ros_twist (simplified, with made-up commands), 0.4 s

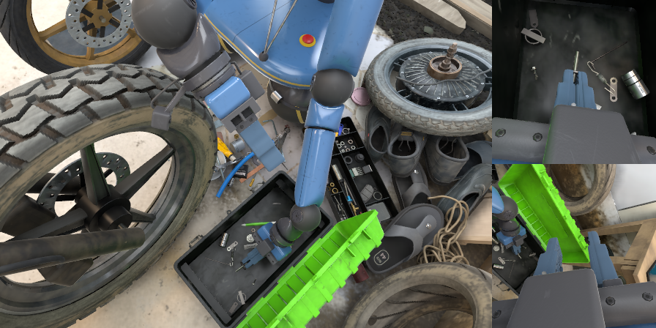R 526 406 540, -11 79 -60, 29 60 74, 35. L 591 487 47, 71 -7 -70, -10 -100 0, 4. Camera 689 510 949, -29 -26 -92, -75 66 6

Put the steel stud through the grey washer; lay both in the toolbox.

right_twist: {linear: {x: 0.000, y: 0.000, z: 0.000}, angular: {x: 0.00, y: 0.00, z: 0.00}}
right_gripper: {position: 0.035}
left_twist: {linear: {x: 0.010, y: -0.001, z: -0.050}, angular: {x: 0.00, y: 0.00, z: 0.01}}
left_gripper: {position: 0.000}
